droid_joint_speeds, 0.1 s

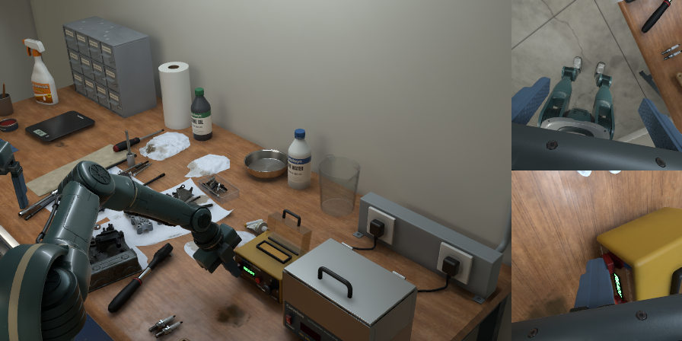R joints 94 -8 136 69 51 27 97, 558 -450 42, 17 -39 -90, 66 -63 40, 0. L joints 116 14 -83 98 -63 99 -92, 351 -9 390, 0 0 -100, 0 -100 0, 110. Torso joints 492. Camera -593 -571 1016, 86 5 -51, 4 -100 -3

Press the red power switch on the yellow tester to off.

[0.22, -0.22, 0.08, 0.51, 0.32, -0.21, -0.34, 1.00, -0.02, 0.06, -0.01, 0.13, -0.02, -0.06, 0.06, 0.00, 0.026]
